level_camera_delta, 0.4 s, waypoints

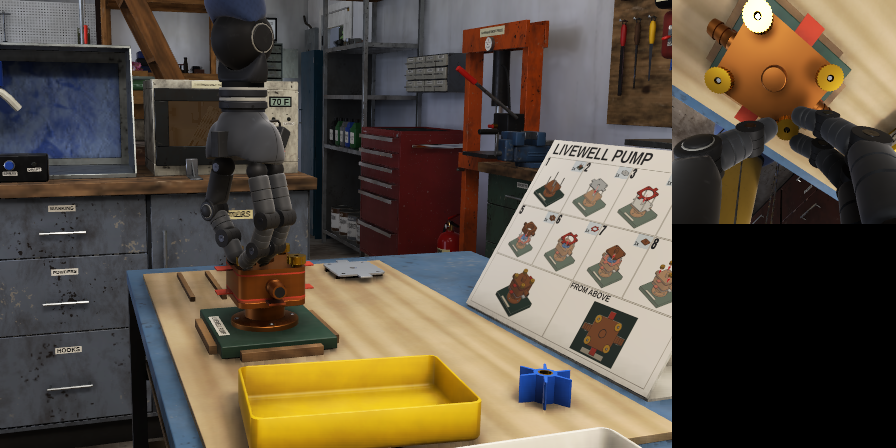R -114 196 982, 0 100 0, 79 0 -61, 12, tips 0 -18 176, 15 17 177, -15 17 178. Base. Camera 331, 0 16 99, 100 -1 0

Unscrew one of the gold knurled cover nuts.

R499500498500410500488t500507498i500498499m500496499 B500500500
